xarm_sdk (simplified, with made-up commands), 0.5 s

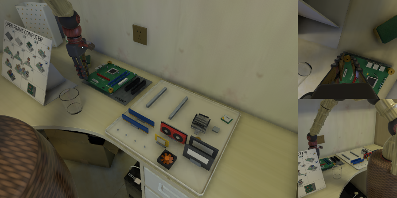R 654 138 832, -1 0 -100, 100 1 -1, 23. Base. Camera -2 -407 1379, 70 21 -68, 29 -96 0
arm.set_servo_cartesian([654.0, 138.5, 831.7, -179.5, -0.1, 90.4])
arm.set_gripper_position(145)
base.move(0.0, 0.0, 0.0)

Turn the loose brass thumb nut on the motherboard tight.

arm.set_servo_cartesian([653.3, 139.0, 830.8, -179.6, 0.3, 21.0])
arm.set_gripper_position(127)
base.move(0.1, 0.0, 0.0)
